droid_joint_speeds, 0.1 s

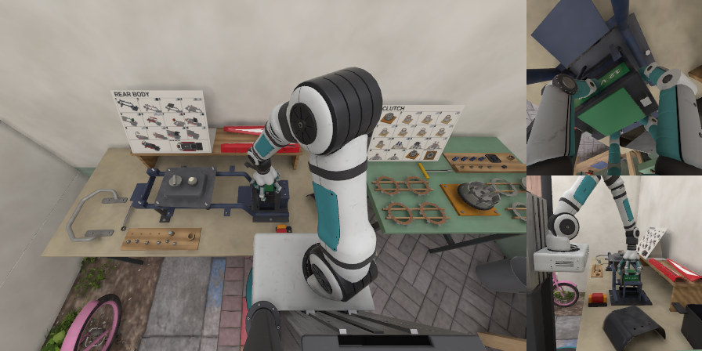R joints -29 25 125 -14 34 130, 430 164 161, 0 -15 -99, 1 -99 15, 70, tips 0 -46 146, 62 -21 146, 25 34 146, -24 34 146, -60 -20 146. Torso joints 713. Base. Head 0 57. Camera 13 189 906, 54 0 -84, 0 -100 0

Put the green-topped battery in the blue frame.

[-0.01, 0.24, -0.05, -0.08, -0.18, 0.10, 0.65, 0.000, 0.000, 0.000, 0.000, 0.000, 0.000, 0.000, 0.000, 0.000, 0.000, 0.000, 0.000, 0.000, 0.000, 0.000, 0.000, 0.000, 0.000, 0.00, 0.00, 0.00]
